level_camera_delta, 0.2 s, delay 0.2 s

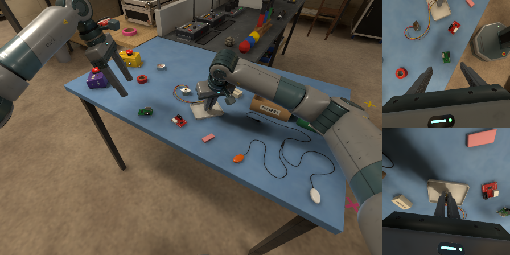R 71 502 578, -10 93 36, -97 0 -26, 7. L -243 388 571, 29 96 1, 4 0 -100, 90. Camera 531, 0 74 68, 100 0 0

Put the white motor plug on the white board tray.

R500500500500500500515 L500500500500500500500
